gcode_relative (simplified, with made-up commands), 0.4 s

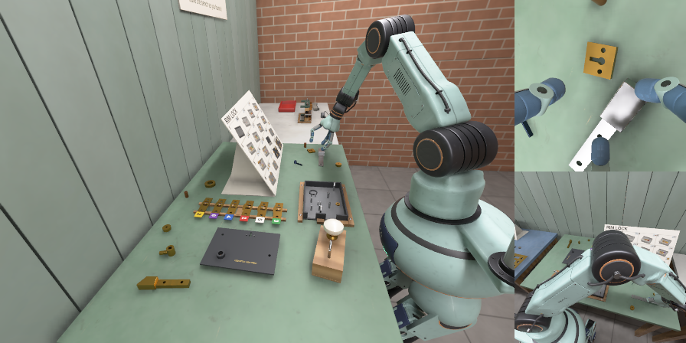R 259 -520 58, 40 -1 -91, -91 3 -40, 67, tips 0 -42 147, 35 21 146, -36 21 146. Base. Camera 317 599 524, 21 -85 -49, -98 -21 -6

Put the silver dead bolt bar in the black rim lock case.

G91 G1 X-1.2 Y1.1 Z-21.8 A0.0 B-0.5 C-0.5 S52.6
M100 (thumb) 0.0 9.4 0.0
M100 (index) -7.8 -4.8 -0.1
M100 (middle) 7.8 -4.8 -0.1
